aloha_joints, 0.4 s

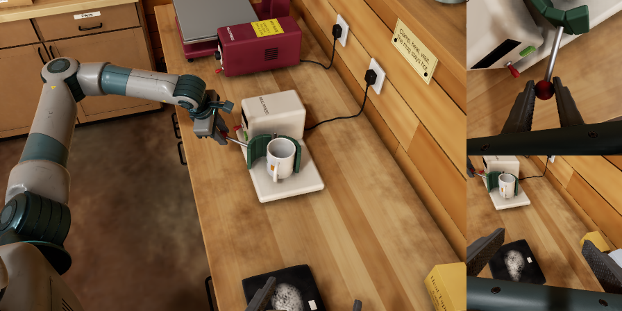R joints 77 33 -35 132 -104 90 28, 542 -46 1233, 52 65 -56, 82 -55 12, 128. L joints 126 87 -125 117 -108 79 8, 520 583 978, 33 20 -92, -34 -89 -32, 29. Torso joints 686. Camera 383 -273 1889, 12 64 -76, 97 -23 -4
[2.205, 1.514, -2.182, 2.037, -1.883, 1.386, 0.138, 0.23, 1.349, 0.576, -0.619, 2.306, -1.812, 1.565, 0.491, 1.00, 0.686]

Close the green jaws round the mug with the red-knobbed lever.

[2.198, 1.505, -2.176, 2.081, -1.881, 1.402, 0.238, 0.20, 1.348, 0.576, -0.618, 2.306, -1.812, 1.565, 0.491, 1.00, 0.686]
